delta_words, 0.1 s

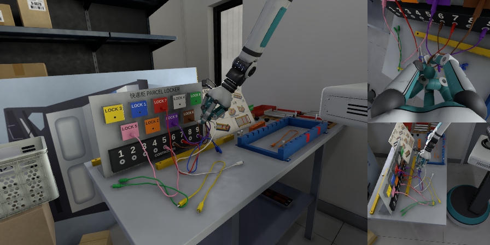R 67 199 741, -62 78 3, 78 62 -2, 24, tips 0 16 122, 12 -1 146, -15 -20 76, 12 -15 98, -12 1 146. Base. Camera 386, -2 27 96, 100 7 0

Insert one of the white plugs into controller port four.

R left 25 down 1 near 11 tipaway 2 ccw 14 tipleft 5 open 7t500512480i487501493m502503516r501497495l515501491 B500500500
